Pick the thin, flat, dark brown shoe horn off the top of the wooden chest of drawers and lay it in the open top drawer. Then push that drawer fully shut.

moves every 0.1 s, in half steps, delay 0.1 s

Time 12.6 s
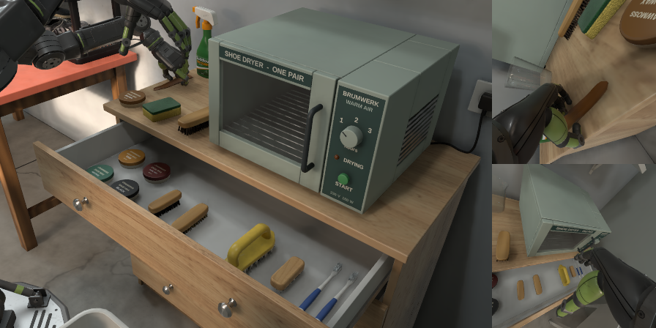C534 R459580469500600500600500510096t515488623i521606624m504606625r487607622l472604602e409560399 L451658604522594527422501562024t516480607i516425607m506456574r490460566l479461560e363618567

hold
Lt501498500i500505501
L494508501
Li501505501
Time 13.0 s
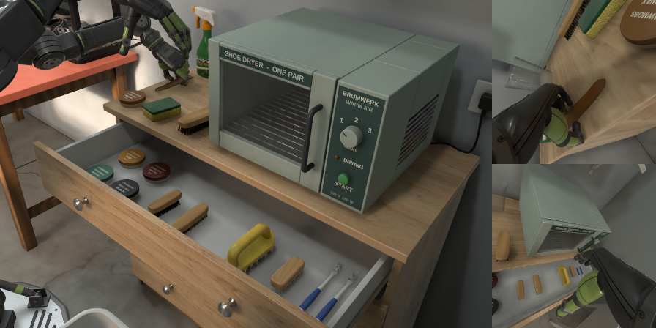C534 R458580469500600500600500510096t515488623i521606624m504606625r487607622l472604602e409560399 L451658604522594527422501562019t516477606i517429607m506456574r490460566l479461560e363618567

Lt501497500i501505501
hold
Lt501497500i501505500
Lt500500499i500501500
Lt500498499i500503499m500500497r500500497l500500498
Ll501500497
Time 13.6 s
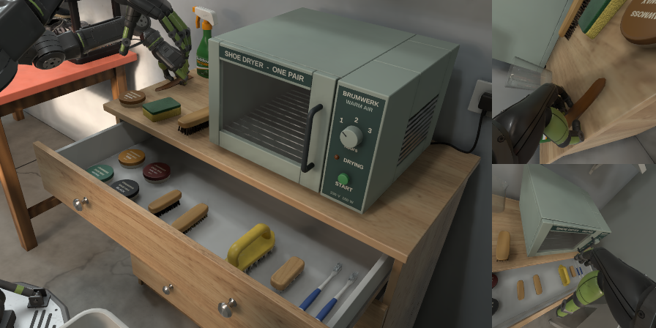C534 R458580469500600500599500510096t515488623i521606624m504606625r487607622l472604602e409560399 L451658604522594527422501562016t517476606i517432607m506456574r490460566l479461560e363618567

Lt500497500i500504500m500500497r500500497
Lm500500497r500500497l501499497
Lm500500497r500500497
Lm500500497r500500497l500500498
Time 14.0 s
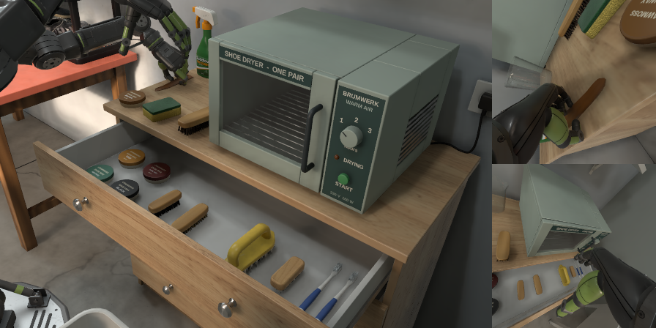C534 R458580469500600500599500510096t515488623i521606624m504606625r487607622l472604602e409560399 L451658604522594527422501562015t517475606i517432607m506456570r490460562l479460556e363618567

Lt501497499m500500497r500499497l500500498
hold
L496500499i501505499m500500497l500499498
L494492498
L497484497r500499499l500499499
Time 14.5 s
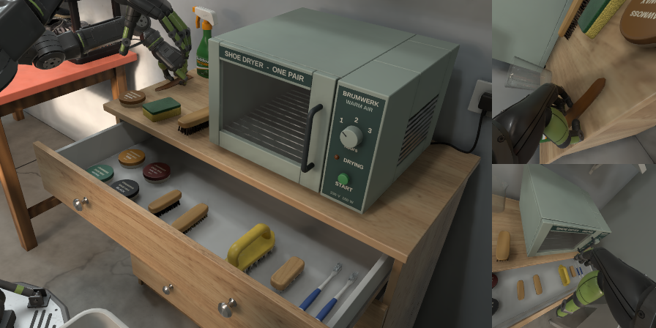C534 R459580469500600500600500510096t515488623i521606624m504606625r487607622l472604602e409560399 L451658604522594527422500562015t517474606i517432607m506456565r490459559l479460553e362618567

L497476497t500498499i501504499
L495470496t499499500i500503500m500500501r500499500l500500501
L495466493m500500502r500500501
L492460491m500500503r500500502l501501502
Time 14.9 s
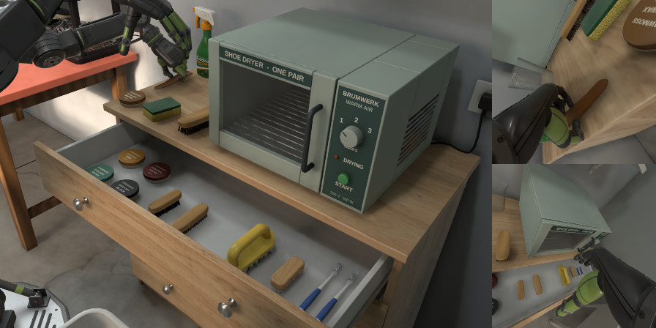C534 R458580469500600500600500510096t515488623i521606624m504606625r487607622l472604602e409560399 L451654604521594527422500562015t517474607i517432608m506456565r490458558l478459553e362617568

L489458488t500499499
L489462485
L489470485
L491482490
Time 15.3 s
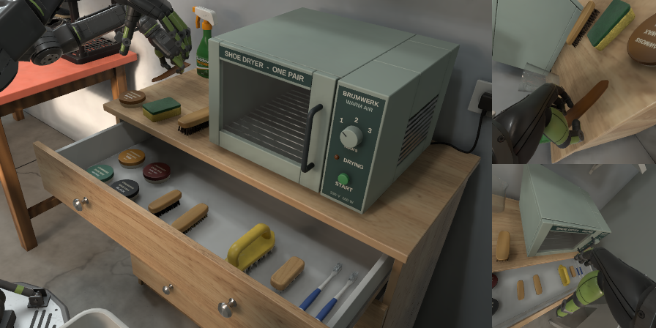C534 R458580469500600500600500510096t515488623i521606624m504606625r487607622l472604602e409560399 L449646602521594527422500562015t517475607i517433608m506456568r490458560l479460554e359616570

hold
hold
hold
L495496481497500500500
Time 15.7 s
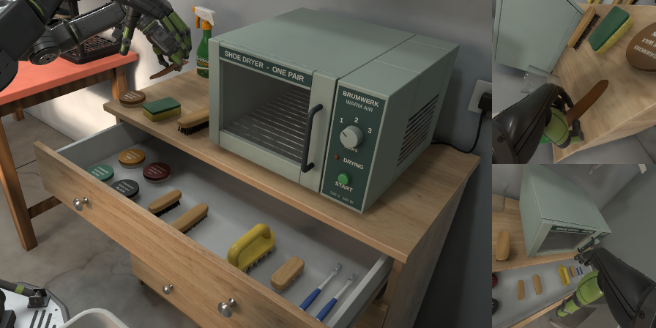C534 R459580469500600499600500510096t515488623i521606624m504606625r487607622l472604602e409560399 L448645601521594527422500562015t517475607i517433608m506456568r490458560l479460554e358616570

L490494458
L484494435499498502500
L479494415497496500500
L480494402494494501500
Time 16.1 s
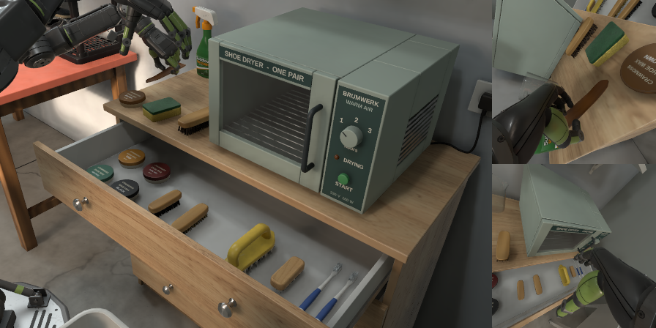C534 R458580469500600499599500510096t515488623i521606624m504606625r487607622l472604602e409560399 L445644588521595525421501561015t517475607i517433608m506456568r490458560l479460554e351621571

L479494400
L479494397496496502500i501503498
L479494397493496502500t500498499i501504498
L478494396493496502500m500500499r499500499
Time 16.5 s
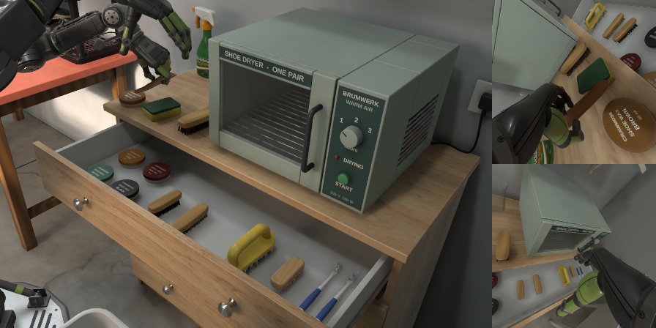C534 R458580469500600500600500510096t515488623i521606624m504606625r487607622l472604602e409560399 L441644565519596522419502558015t517475607i518433607m506456568r490458560l479460554e345625572

L478494398494494501500m500500498l500499499
L478494398494494501500r500499498
L479494397496496502500m500500498l500499498
L483496398496496502500
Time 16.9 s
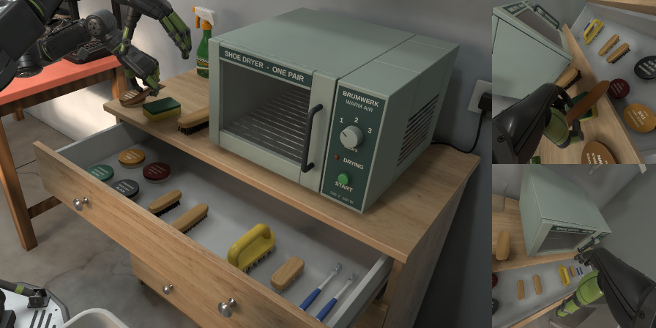C534 R458580469500600499600500510096t515488623i521606624m504606625r487607622l472604602e409560399 L436643543517596520416504555015t517475607i518433607m506456565r490458558l478459553e345629570

L490498396493494502500
L498500397492494501500
L508502397492494501500
L519506399492494504500
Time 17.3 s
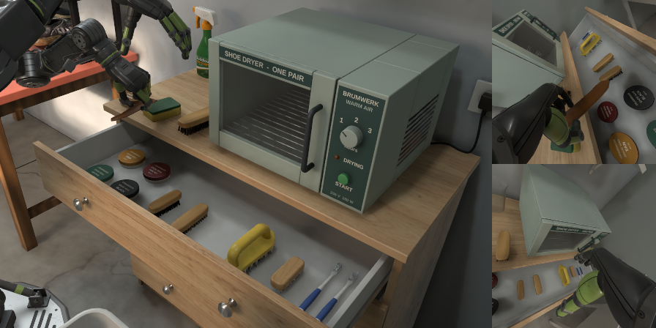C534 R458580469500600499600500510096t515488623i521606624m504606625r487607622l472604602e409560399 L435643520515598515414506551015t517475607i518433607m506456565r490458558l478459552e354634562

L528510401492492504500i500503499l500500501
L538512407492490501500t499499499m500500502r500501501
L547514412492492501500r500501502l501501502
L556518417490492502500t500499499m500500502
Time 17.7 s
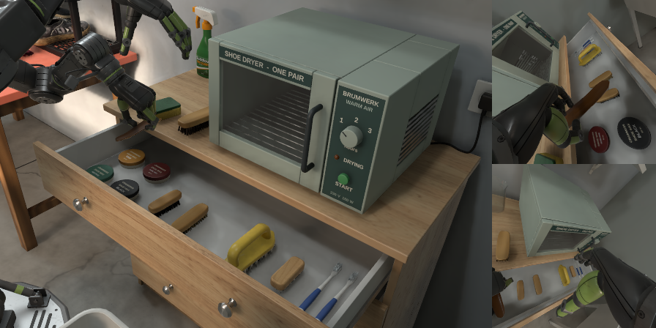C534 R459580469500600499600500510096t515488623i521606624m504606625r487607622l472604602e409560399 L443646499512599510411506545015t517475607i517433607m506456566r490458559l478459553e368640548

L564520420489490501500
L569520427490490500500
L569520430490492500500t500498499
L569522430490490502500i501504499r500500499
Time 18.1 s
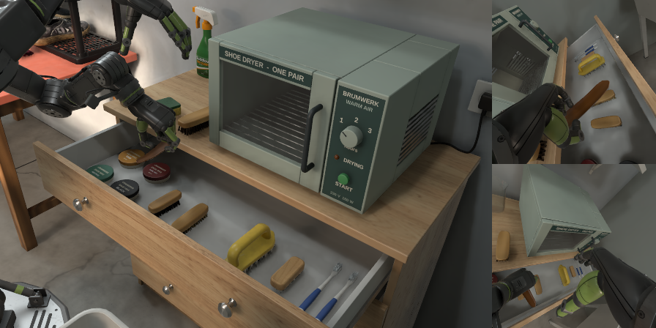C534 R459580469500600499600500510096t515488623i521606624m504606625r487607622l472604602e409560399 L458651482510599503408508538015t517475607i517433607m506456567r490459560l479460554e379641532

L570522431490490502500t500497499m500500499l500499499
L572522429490490500500m500500498r499499498e543474439
L570524431490490500500l500499499e540468442
L568530437490490500500i500504498l500500499
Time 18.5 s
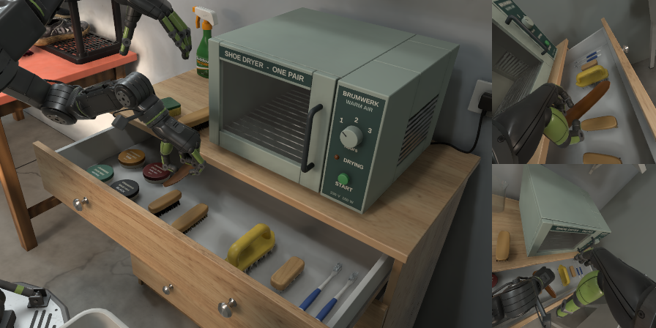C534 R458580469500600500600500510096t515488623i521606624m504606625r487607622l472604602e409560399 L474657466508600497405508530015t517475607i518433608m506456565r490458558l478459553e389635517

L563540440490492500500
L550556453493494499500
L534572468496494499500e510488456
L517582486e507492485
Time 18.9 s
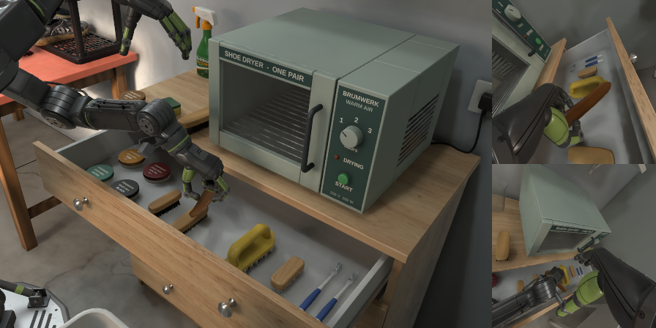C534 R459580469500600500600500510096t515488623i521606624m504606625r487607622l472604602e409560399 L485669454507599492403509525015t517475607i517433607m506456565r490458558l478459552e393631504

L506582499e501498498
L499578507e500502497
L497570503e502498491
L497556500e503494487
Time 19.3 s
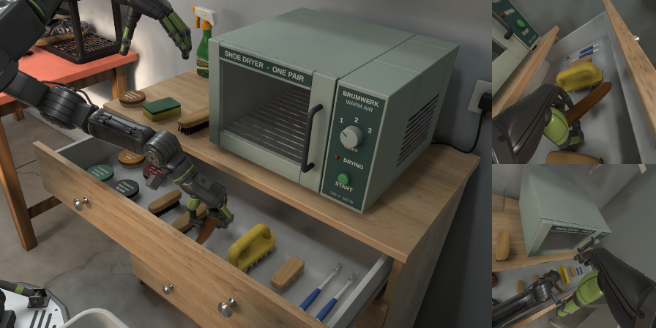C534 R458580469500600500600500510096t515488623i521606624m504606625r487607622l472604602e409560399 L486687454507599492403509524015t517475607i517433607m506456565r490458558l478459552e394631503

L497540497e503492484
L497530497t499498498i500503499e504492483
L497528497t499499499i500502500m500500501l501500501e504494483
L498514499r500500501e503496487
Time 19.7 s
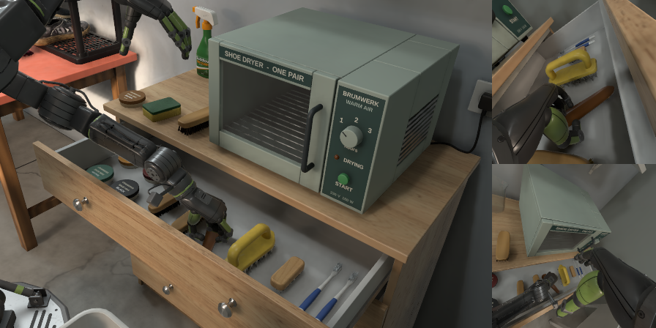C534 R458580469500600500600500510096t515488623i521606624m504606625r487607622l472604602e409560399 L486695453508599491403510524015t516474606i517433607m506456565r490458558l478459553e395629499

L496506502t500499500m500500502r500501502l501501502e501498493
L496506502
hold
hold
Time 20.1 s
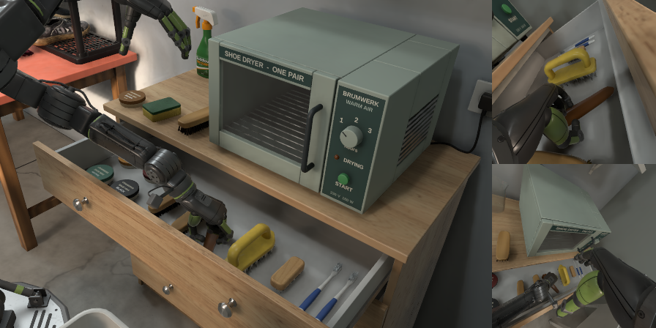C534 R458580469500600500600500510096t515488623i521606624m504606625r487607622l472604602e409560399 L486695453508599491403510524015t516474606i517433607m506456567r490459560l479460554e395629499

Li500501500
L496504502t500501500i500499500
L496502502t500504501i500497500
L497496500t499505500i499496500e505492507
L497478500e509484520
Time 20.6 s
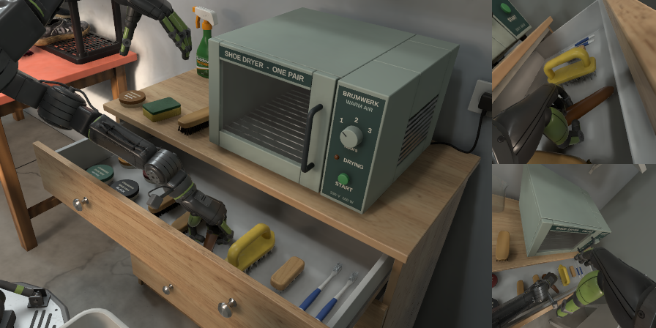C534 R459581469500600500600500510096t515488623i521606624m504606625r487607622l472604602e409560399 L486695453508599491403509524019t516477606i517430608m506456567r490459560l479460554e395628500

L497456500t500502500i500498500e510480532
L496436502i500499500m500500503r500500502l500500502e511476537
L493422499m500500505r500500503
L485408496502504501500m500500505r500499503
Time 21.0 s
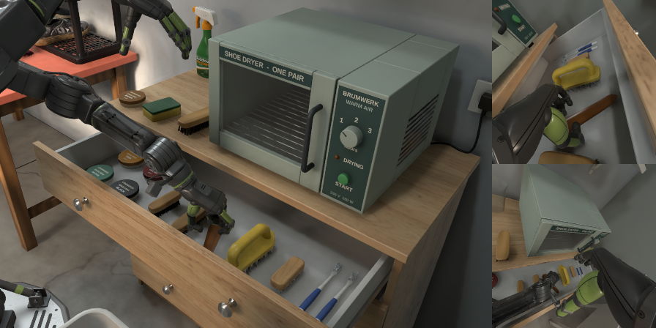C534 R458580469500600500599500510096t515488623i521606624m504606625r487607622l472604602e409560399 L486683453508599491403510524022t516479606i517427608m506456570r490459562l478460556e398623508

L475402492506506502500m500500504r500500502l500500502
L461404488510508503500r500500502
L447412479512510505500l500500502
L430434468512510505500e506470521
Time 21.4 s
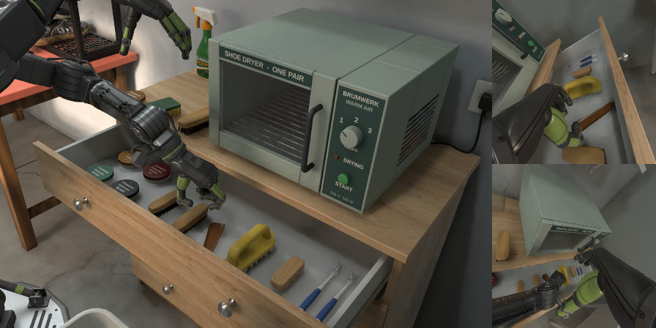C534 R458580469500600500600500510096t515488623i521606624m504606625r487607622l472604602e409560399 L478662451506600497405506530022t516479606i517427608m506456574r490459564l478460558e399616516

R498498499 L415458458512510505500r500501501
L406480453511510506500l501501501
L404492449509510505500r500501501
L401498447510510503500
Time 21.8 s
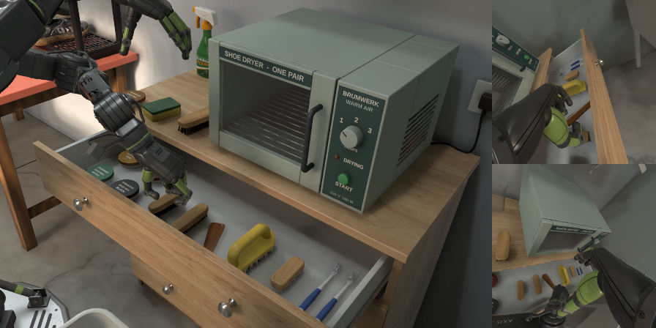C534 R459580469500600500600500510096t515488623i521606624m504606625r487607622l472604602e409560399 L458657441503600505407501537022t516479606i517427608m506456574r490460565l479461559e400615517

L403500448512510505500e504500477
L405510452511510506500e503504471
L411526460512510505500e499514473
L433558481510510503500e493528484
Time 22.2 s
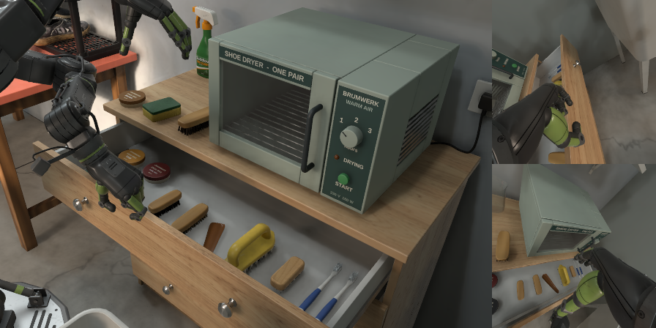C534 R459580469500600500600500510096t515488623i521606624m504606625r487607622l472604602e409560399 L437660432501599514410495544022t516479606i517427608m506456574r490460566l479461560e400617512

L457582498507508504500e484542497
L474592512507506504500e475554505
L487588518506506502500e475548508
L492570516504504501500e482532509
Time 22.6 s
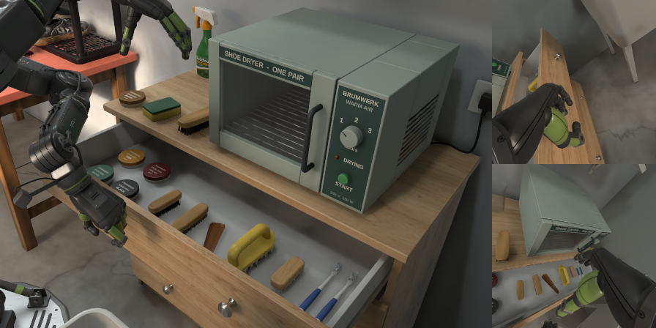C534 R459580469500600500599500510096t515488623i521606624m504606625r487607622l472604602e409560399 L431679434500598519413490548022t516479606i517427608m506456574r490460566l479461560e395627512

L494544511503502500500
L496522505502502501500
L499506502
hold
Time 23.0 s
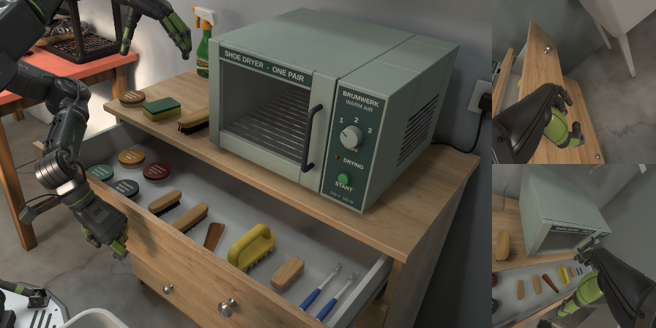C534 R459580469500600500600500510096t515488623i521606624m504606625r487607622l472604602e409560399 L430686435499598520414489550022t516479606i517427608m506456574r490460566l479461560e394629513

hold
hold
hold
L499496502
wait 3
L508498512
L519498527
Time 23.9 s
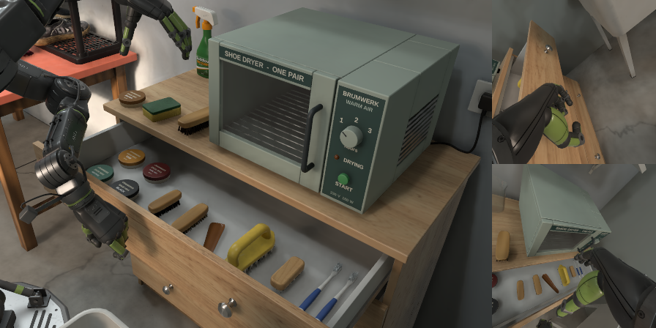C534 R459580469500600500600500510096t515488623i521606624m504606625r487607622l472604602e409560399 L430685435499598520414489550022t516479606i517427608m506456574r490460566l479461560e394629514

L524498533
L526498535
L531502541503500497500
L546506557507498495500
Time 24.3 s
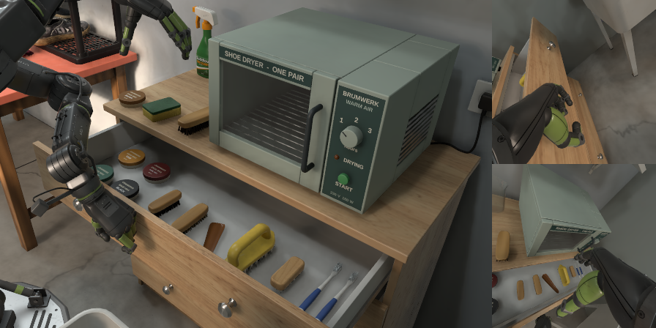C534 R458580469500600500600500510096t515488623i521606624m504606625r487607622l472604602e409560399 L434685441500598520415490551022t516479606i517427608m506456574r490460565l480462558e394628518

R502500504 L560512575509496495500
R502502507 L568516587511496493500e499482536
L570518592511498493500r500500501l498499502
R502500501 L566522589511498496500r501500501l497499502
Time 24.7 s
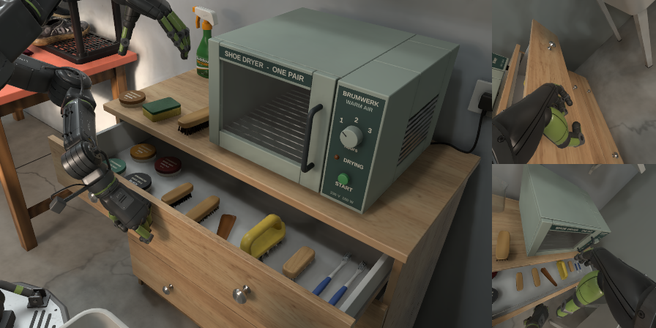C534 R458580469500600500599500510096t515488623i521606624m504606625r487607622l472604602e409560399 L445687454508595529414492551022t516479606i517427608m506456574r490460565l480462558e394625524

L563522586510498498500
L562520585509498495500l497499502
R497498503 L564520589509496495500l498498503
R499498504 L562520588509496495500
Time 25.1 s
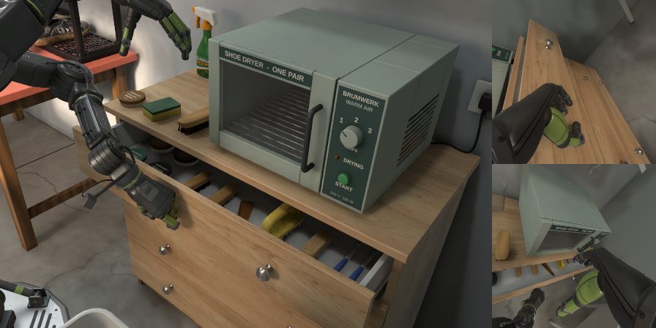C534 R458580469500600500600500510096t515488623i521606624m504606625r487607622l472604602e409561399 L458691469515591538414493551022t516479606i517427608m506456574r491460566l479462558e393624528

L556518583508498496500l499498503
L548518574506498499500r499500500e502488510
L538512560502496501500
L532504552
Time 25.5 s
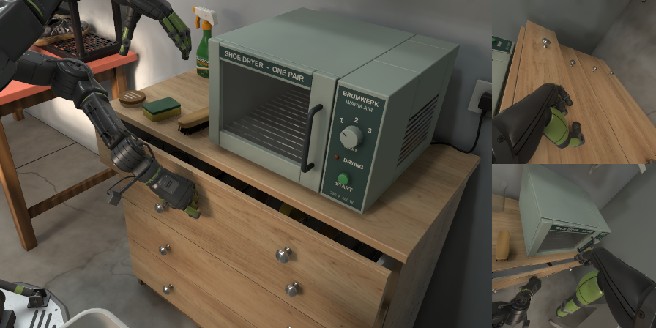C534 R459580469500600500600500510096t515488623i521606624m504606625r487607622l472604602e409560399 L469693482520588544414494551022t516479606i517427608m506456574r491460566l479460560e393622529

L528504547
L530504548l499500502
L530504551
L530502551
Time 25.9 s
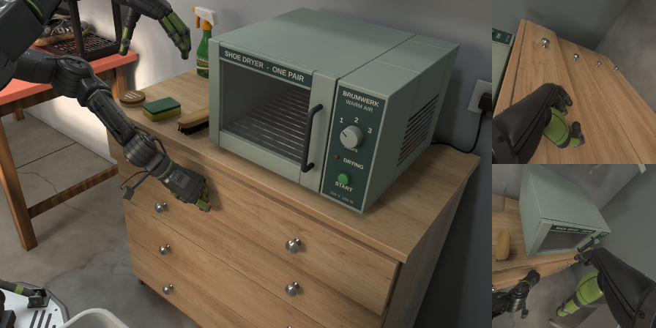C534 R458580469500600500600500510096t515488623i521606624m504606625r487607622l472604602e409560399 L475693489521587544414494551022t516479606i517427608m506456574r490460566l479461560e393622530

L527502549
L524502546
L523504548l497499503
hold
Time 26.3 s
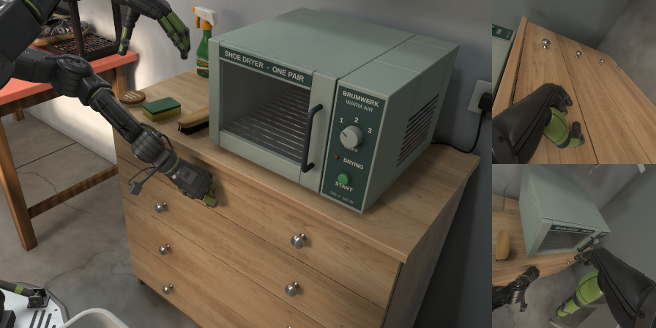C534 R458580468500600500600500510096t515488623i521606624m504606625r487607622l472604602e409560399 L478693491523587544415496552022t516479606i517427608m506456574r491461566l480462558e393622530

R506502505 Ll496498503
R506502508 Lr500499501l496498503
hold
Ll496498504
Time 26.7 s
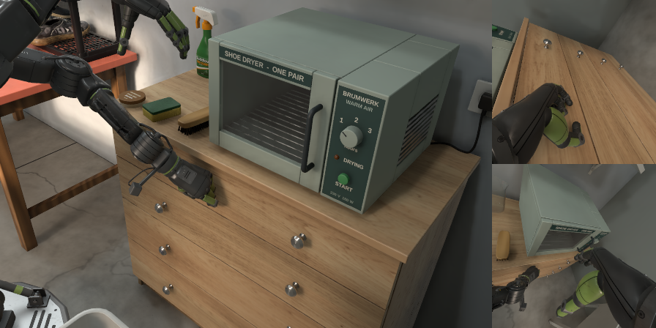C534 R458580469500600500599500510096t515488623i521606624m504606625r487607622l472604602e409560400 L478693492524586544415497552022t516479606i517427608m506456574r491461566l478462558e393622530

R504502501 L515504538r501499500l497497504
L505504525497492513500l496498505
L491502508
L470498480l496498505
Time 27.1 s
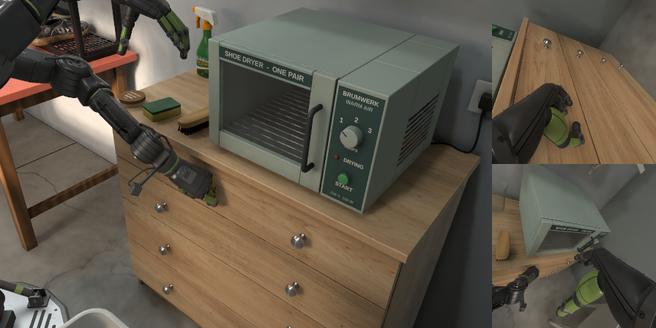C534 R458580469500600500599500510096t515488623i521606624m504606625r487607622l472604602e409560399 L478693492523586545414496551022t516479606i517427608m506456574r491460567l475462560e393622530

L450490448l499498502
R494496501 L438472428r501500499l503499499e504492498
R491494495 L439458429l504500498
L455462447
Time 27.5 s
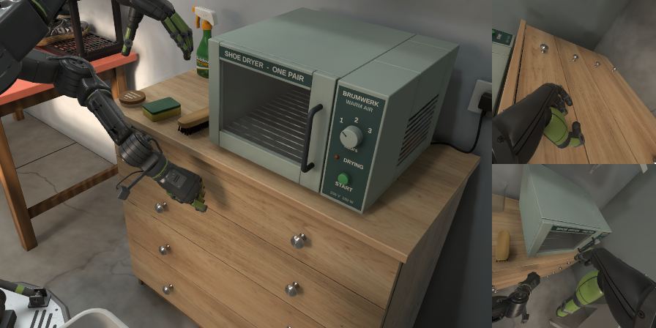C534 R459581470500600500600500510096t515488623i521606624m504606625r487607622l472604602e409560399 L468690482519588544414493550022t516479606i517427608m506456574r492459566l474461561e393621531

L473474464
L486486483l501500499
L495494496
hold
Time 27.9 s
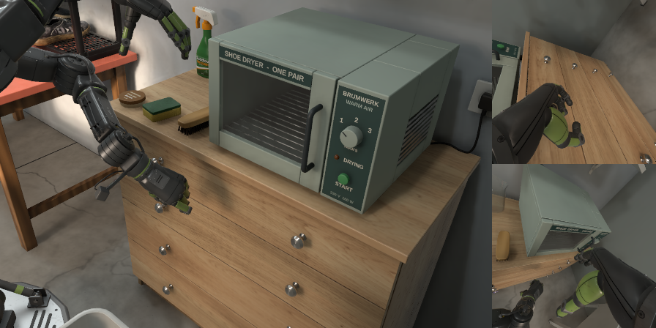C534 R459580469500600500600500510096t515488623i521606624m504606625r487607622l472604602e409560399 L462685475518588544413493550022t516479606i517427608m506456574r492459566l477461560e394620530

hold
Lr499500500l501500500
hold
Ll501500500
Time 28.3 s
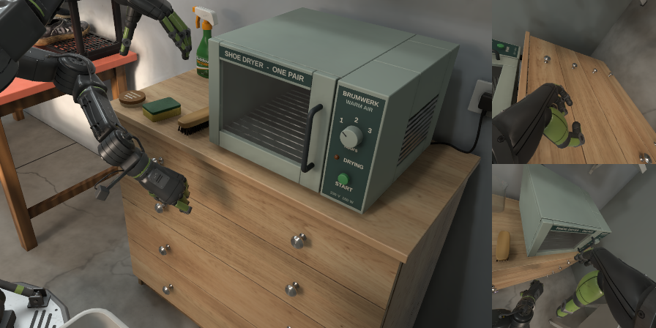C534 R458580469500600500600500510096t515488623i521606624m504606625r487607622l472604602e409560399 L462685475518588544413493550022t516479606i517427608m506456574r491459566l478461559e394620530

Lr499500500l501500500
hold
hold
hold
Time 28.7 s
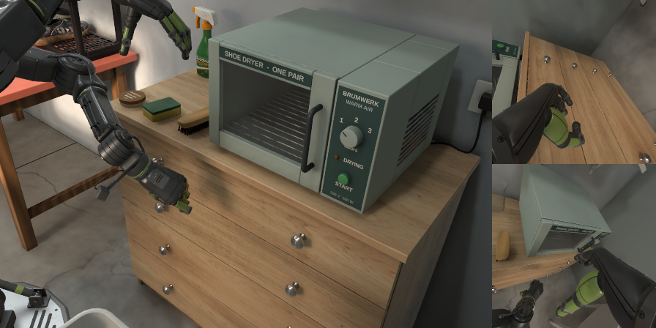C534 R458580469500600500600500510096t515488623i521606624m504606625r487607622l472604602e409560399 L462685475518588544413493550022t516479606i517427608m506456574r490459566l479461560e394620530

done
